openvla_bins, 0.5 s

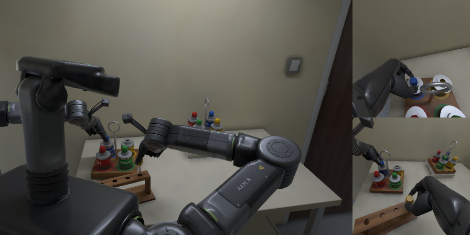R -125 141 870, -47 74 47, 26 -39 88, 10, tips 15 28 124, 15 60 125, 7 45 64, -10 41 57, -22 41 52. L -305 84 1079, 37 77 52, 38 39 -84, 14, tips 15 -26 125, 16 -66 126, 7 -45 62, -10 -43 56, -22 -42 51. Base. Camera 649, 3 -91 -41

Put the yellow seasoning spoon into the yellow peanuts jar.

124 80 123 128 128 128 0 128 128 128 128 128 128 128 128 128 127 129 127 128 128 128 128 115 121 129 126 128 77 128 136 128 127 119 128 128 130 137 128 130 133 128 129 133 128 128 128
